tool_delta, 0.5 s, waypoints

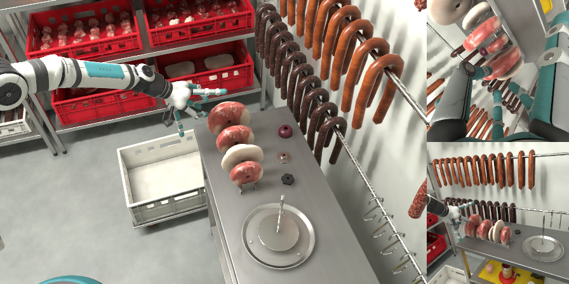R -97 979 973, 69 71 15, -22 0 97, 44, tips 0 -30 147, 112 -36 130, 17 24 146, -18 24 147, -112 -37 130. Base. Camera 1163, -5 77 64, 100 6 0

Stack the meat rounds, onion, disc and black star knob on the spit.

R501503564499500500502t500499500i502499497m501501500r500501500l498500498
